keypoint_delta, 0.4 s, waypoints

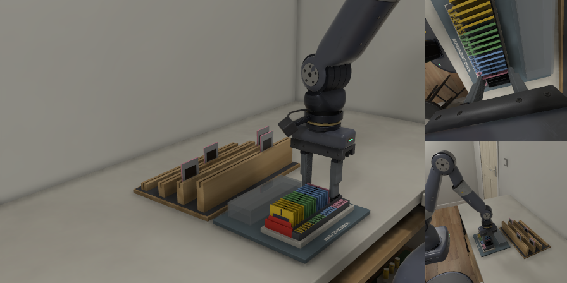R 196 395 849, 0 100 0, -73 0 68, 49. Base. Camera 458, -1 33 94, 100 3 0

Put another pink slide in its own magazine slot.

R500498500511501490489500511
